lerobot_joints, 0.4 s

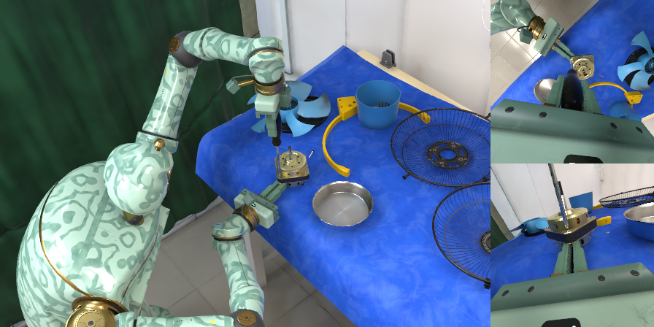R joints 108 -9 -100 102 0 -65 -67, 523 287 22, 53 85 -1, 85 -53 0, 6. L joints 12 135 51 95 -93 132 164, 526 290 228, 0 1 -100, 11 99 1, 29. Torso joints 6. Camera 741 -851 1253, -18 69 -70, 98 14 -12
{"right_j1.pos": 107.6, "right_j2.pos": -9.0, "right_j3.pos": -99.6, "right_j4.pos": 102.1, "right_j5.pos": 0.5, "right_j6.pos": -64.5, "right_j7.pos": -67.4, "right_grip.pos": 6, "left_j1.pos": 11.6, "left_j2.pos": 135.4, "left_j3.pos": 50.6, "left_j4.pos": 94.9, "left_j5.pos": -92.6, "left_j6.pos": 131.6, "left_j7.pos": 164.1, "left_grip.pos": 26, "t1.pos": 6.5}

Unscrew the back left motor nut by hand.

{"right_j1.pos": 107.2, "right_j2.pos": -9.0, "right_j3.pos": -99.7, "right_j4.pos": 101.7, "right_j5.pos": -0.5, "right_j6.pos": -64.2, "right_j7.pos": -66.9, "right_grip.pos": 19, "left_j1.pos": 11.0, "left_j2.pos": 134.8, "left_j3.pos": 50.8, "left_j4.pos": 95.5, "left_j5.pos": -92.3, "left_j6.pos": 130.8, "left_j7.pos": 142.5, "left_grip.pos": 0, "t1.pos": 7.9}
